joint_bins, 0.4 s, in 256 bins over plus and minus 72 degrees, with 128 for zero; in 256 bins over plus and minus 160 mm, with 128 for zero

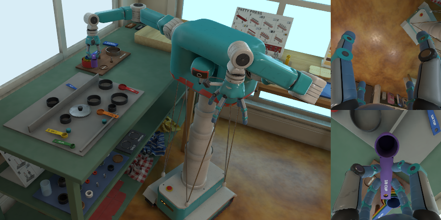R joints -25 88 23 90 99 -85 68, 301 -633 136, 9 15 -99, 24 -96 -12, 28, tips 0 -20 123, 22 0 122, 0 22 123, -21 0 122. L joints 88 80 -54 97 -72 113 -47, 422 370 366, 1 0 -100, 1 -100 0, 126, tips 0 73 123, 73 0 123, 0 -73 123, -73 0 123. Torso joints 476. Base. Camera 1219 820 987, -60 -55 -58, -71 70 7

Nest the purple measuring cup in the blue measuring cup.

114 124 142 112 118 124 141 27 128 128 128 128 128 128 128 128 128 128 128 128 128 128 128 128 128 128 128 255 128 128 128 128 128 128 128 128 128 128 128 128 128 128 128 128
